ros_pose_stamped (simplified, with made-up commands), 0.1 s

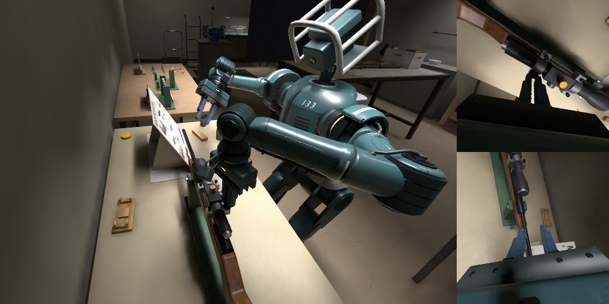R 448 -64 297, 51 51 -69, 81 -2 59, 30. L 468 273 236, 1 0 -100, 31 -95 0, 7. Base. Camera 622 625 629, -31 -77 -55, -94 33 7
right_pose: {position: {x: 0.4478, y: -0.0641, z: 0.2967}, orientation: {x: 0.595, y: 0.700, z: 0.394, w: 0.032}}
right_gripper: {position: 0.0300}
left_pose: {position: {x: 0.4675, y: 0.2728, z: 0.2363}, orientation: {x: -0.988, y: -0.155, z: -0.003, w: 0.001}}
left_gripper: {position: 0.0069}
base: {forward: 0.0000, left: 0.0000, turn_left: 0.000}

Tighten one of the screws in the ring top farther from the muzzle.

right_pose: {position: {x: 0.4480, y: -0.0641, z: 0.2970}, orientation: {x: 0.595, y: 0.700, z: 0.394, w: 0.032}}
left_pose: {position: {x: 0.4674, y: 0.2759, z: 0.2363}, orientation: {x: -0.999, y: 0.041, z: -0.003, w: 0.000}}
left_gripper: {position: 0.0005}
base: {forward: 0.0000, left: -0.0002, turn_left: 0.000}
